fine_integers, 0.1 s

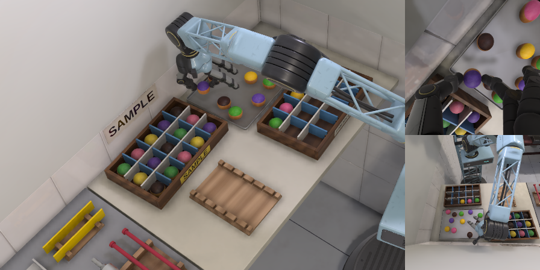R 874 -69 80, 0 -16 -99, -87 -49 8, 39, tips 0 -32 176, 30 111 167, 0 30 178, -30 111 167. Base. Camera 39 1065 1508, 39 -51 -77, -87 -48 -13
87444,-6865,8002,25946,-15001,1166,3872,0,-3212,17606,3034,11130,16724,0,2990,17816,-3034,11070,16736,0,0,0

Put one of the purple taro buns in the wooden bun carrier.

87238,-6980,9181,25945,-15001,1164,2372,0,-2915,17542,3034,11141,16719,0,2585,17732,-3034,11001,16778,0,0,0
